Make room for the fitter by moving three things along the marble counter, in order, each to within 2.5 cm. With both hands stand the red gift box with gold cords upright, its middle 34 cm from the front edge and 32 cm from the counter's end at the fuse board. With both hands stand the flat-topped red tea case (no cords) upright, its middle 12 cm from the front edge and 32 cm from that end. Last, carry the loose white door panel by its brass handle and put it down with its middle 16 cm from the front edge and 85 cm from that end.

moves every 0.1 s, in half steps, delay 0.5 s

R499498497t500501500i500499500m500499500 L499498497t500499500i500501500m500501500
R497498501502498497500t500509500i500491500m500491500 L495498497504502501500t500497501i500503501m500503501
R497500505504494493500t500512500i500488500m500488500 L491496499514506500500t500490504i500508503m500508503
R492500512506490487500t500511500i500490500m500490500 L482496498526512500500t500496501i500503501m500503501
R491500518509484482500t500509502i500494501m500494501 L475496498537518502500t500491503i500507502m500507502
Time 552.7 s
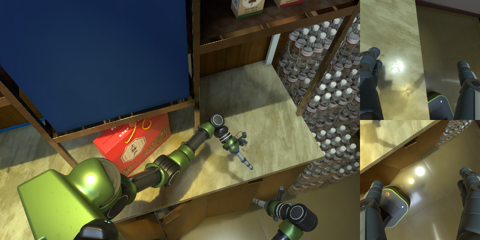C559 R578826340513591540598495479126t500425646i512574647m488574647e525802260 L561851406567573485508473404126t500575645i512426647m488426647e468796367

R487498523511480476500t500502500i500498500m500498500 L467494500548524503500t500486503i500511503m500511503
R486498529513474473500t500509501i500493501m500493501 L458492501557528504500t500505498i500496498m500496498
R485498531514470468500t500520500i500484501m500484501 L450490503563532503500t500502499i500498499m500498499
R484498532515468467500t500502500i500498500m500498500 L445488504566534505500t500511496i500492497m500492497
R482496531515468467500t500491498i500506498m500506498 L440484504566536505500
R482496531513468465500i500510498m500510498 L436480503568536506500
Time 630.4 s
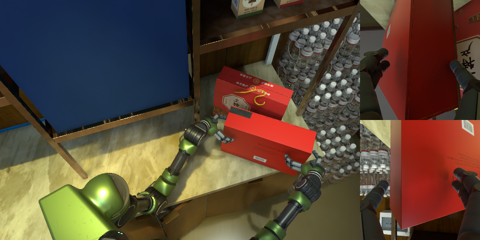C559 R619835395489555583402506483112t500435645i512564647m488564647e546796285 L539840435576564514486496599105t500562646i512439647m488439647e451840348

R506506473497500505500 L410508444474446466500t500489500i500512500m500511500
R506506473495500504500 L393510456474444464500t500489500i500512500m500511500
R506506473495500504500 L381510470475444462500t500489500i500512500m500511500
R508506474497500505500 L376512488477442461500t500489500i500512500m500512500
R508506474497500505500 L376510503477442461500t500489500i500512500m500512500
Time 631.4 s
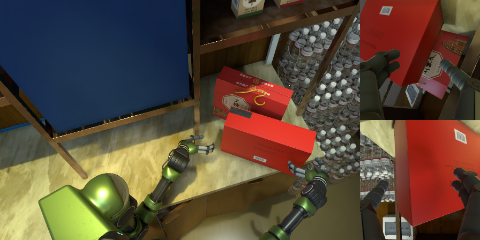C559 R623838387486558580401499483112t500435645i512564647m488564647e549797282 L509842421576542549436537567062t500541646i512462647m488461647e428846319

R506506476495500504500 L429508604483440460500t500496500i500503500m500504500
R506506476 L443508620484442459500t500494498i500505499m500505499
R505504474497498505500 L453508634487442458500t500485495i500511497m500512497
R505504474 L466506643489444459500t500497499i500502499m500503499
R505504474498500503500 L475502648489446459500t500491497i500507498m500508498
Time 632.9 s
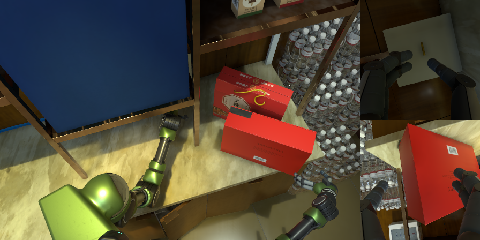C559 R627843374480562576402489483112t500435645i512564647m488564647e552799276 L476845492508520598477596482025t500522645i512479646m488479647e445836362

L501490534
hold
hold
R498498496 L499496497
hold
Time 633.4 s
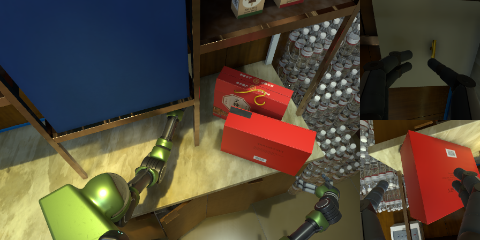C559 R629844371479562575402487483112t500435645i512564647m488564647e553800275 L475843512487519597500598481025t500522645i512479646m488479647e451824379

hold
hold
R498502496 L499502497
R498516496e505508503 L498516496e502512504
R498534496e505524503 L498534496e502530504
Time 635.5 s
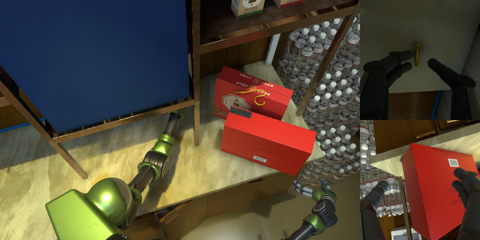C559 R629855370479562575402487483112t500435645i512564647m488564647e553810275 L475855518482526595506597474025t500522645i512479646m488479647e454824389

L496502521t500496500i500504500m500504500
L496500514i500505500m500505500
L496498509t500496500m500505500
Lt500496500i500505500m500505500
L495500504t500496500i500505500m500504500
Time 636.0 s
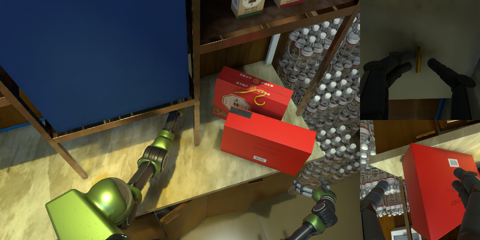C559 R629855370479562575402487483112t500435645i512564647m488564647e553810274 L473855524481520596505598481025t500522645i512479646m488479647e454821391

Lt500496500i500505500m500504500
Lt500496500i500505500m500504501
R497498498 L496502502t500496500i500505500
Lt500496500i500505500m500503501
Lt500496500i500505500m500503501
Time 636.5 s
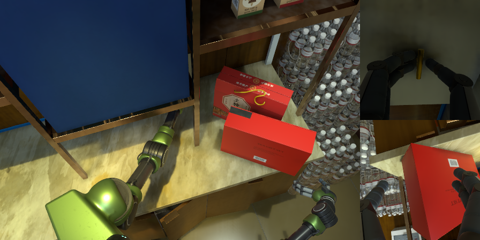C559 R629855370479562575402487483112t500435645i512564647m488564647e553810274 L473856527481519596505598481016t500517645i512484646m488484646e455816395

Lt500496500i500505500m500503501
Lt500501500m500503501
L496498499m500503501
L497498498m500503501
L495498497t500487494i500509495m500506497
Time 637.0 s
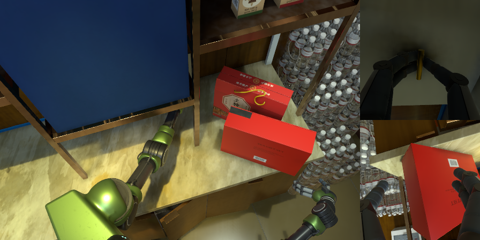C559 R629855370479562575402487483112t500435645i512564647m488564647e553810274 L473856527481519596504598482003t500511645i512492647m488490646e455816396

L494496494500500500500t500475487i500518490m500514492
L492492487503498499500t500468480i500525485m500520487
R498496496 L491482477t500472482
L490474467506496499500t500474483m500517490
L491470456503494499500i500519488
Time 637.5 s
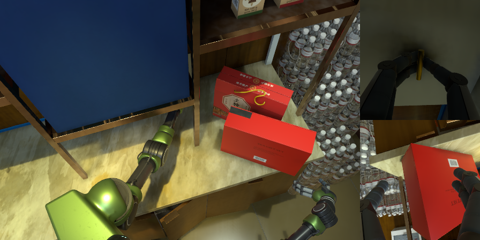C559 R629855370479562575402487483112t500435645i512564647m488564647e553810274 L473856527481519596505598481000t500511645i512495647m488495646e455816395

L488470445503494499500m500517490
L485466435502494497500i500517489
L484466430502494497500
L482468429502492497500
L484472432502492497500
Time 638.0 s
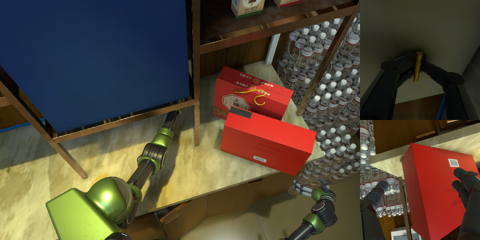C559 R629855371479563575402487483112t500435645i512564647m488564647e553811274 L471855525480519596505598482000t500502642i512503643m488499643e454821392

L487478446502494497500
L491486466
hold
hold
hold
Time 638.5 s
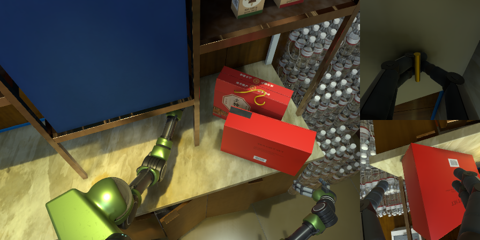C559 R629855370479562575402487483112t500435645i512564647m488564647e553810274 L468850512476519595508598483000t500502642i512503643m488499643e451834380

hold
L495488478499498497500
R497498493 L491482456499496494500
L484476425498494492500
L480470403497492486500
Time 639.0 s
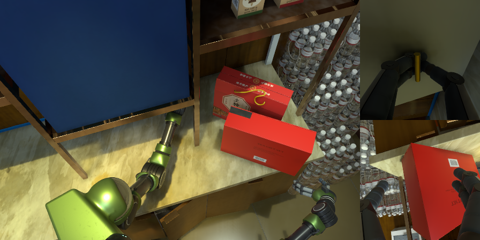C559 R629855370479562575402487483112t500435645i512564647m488564647e553810274 L467848507474519595510598483000t500502642i512503643m488499643e450836377

L477468382496490481500
L476466369493488474500
L477466360492486468500
L476466358488482463500
L477470363487482461500
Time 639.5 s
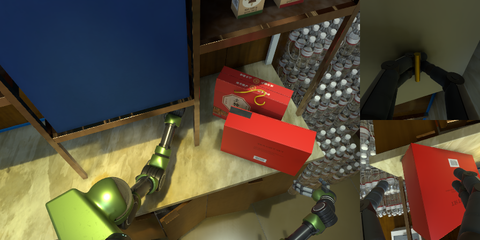C559 R629855371479562575402487483112t500435645i512564647m488564647e553810274 L466847502473520594513598482000t500502642i512503643m488499643e449839373

L481474373485482457500
L484480382485482457500
L486484390484482456500
L486488400484484456500
L486490407484484456500
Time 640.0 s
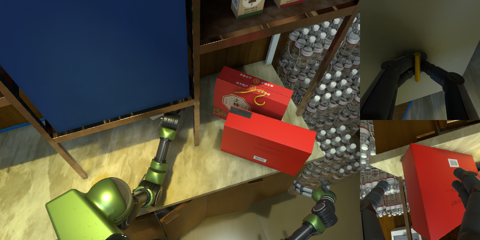C559 R629855370479562575402487483112t500435645i512564647m488564647e553810274 L461841476470531590532592479000t500502642i512503643m488499643e444848358

L485496416482484455500
L485500424482484455500
L486504434484484456500
L486506441485484454500
L487506446485484454500
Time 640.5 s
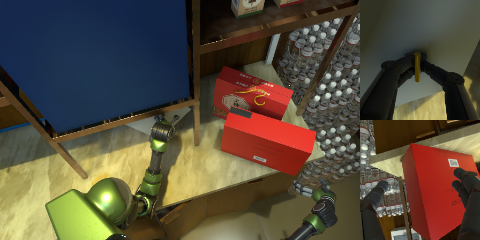C559 R629855370479562575402487483112t500435645i512564647m488564647e553810275 L458838451473551582563573475000t500502642i512503643m488499643e439853347

L489508452485484454500
L489510455485484454500
L492512457485484457500
L494512458485484457500
L496514459485484457500
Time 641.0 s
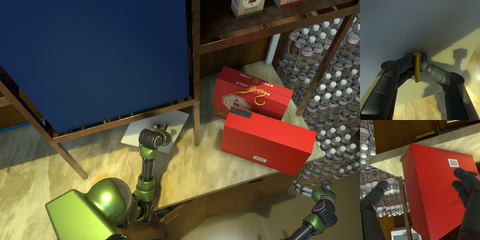C559 R629855370479562575402487483112t500435645i512564647m488564647e553810275 L455839437483567572586546477000t500502641i512503643m488499643e434855341

L499518458484482456500
L500522460484480456500
L502526456482480457500
L504530454481480459500
L505536453477478461500
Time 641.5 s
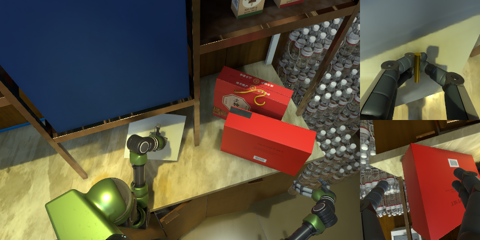C559 R629855370479562575402487483112t500435645i512564647m488564647e553810275 L454843429499578563598515484000t500501641i512503643m488499643e431856333

L505540453476476463500
L505542453475476465500
L506542451474476466500
L506540451470476469500
L506540451469476470500
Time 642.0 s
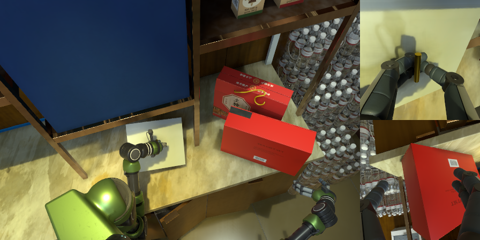C559 R629855370479562575402487483112t500435645i512564647m488564647e553810275 L455849421516583554599483498000t500501641i512503643m488499643e430857320

L507536452468478472500
L506534454467478474500
L504530457469480478500m500517490
L502526463472482481500
L503528471478488490500
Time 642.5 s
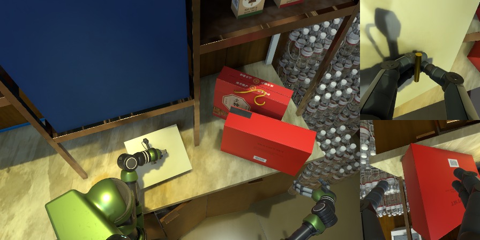C559 R629855370479562575402487483112t500435645i512564647m488564647e553810275 L457858412527586543591463517000t500501641i512503643m488499643e431856309

L501530479482492498500
L500540486485496509500
L498546492485498516500
L498550496487498520500
L498550499487500520500
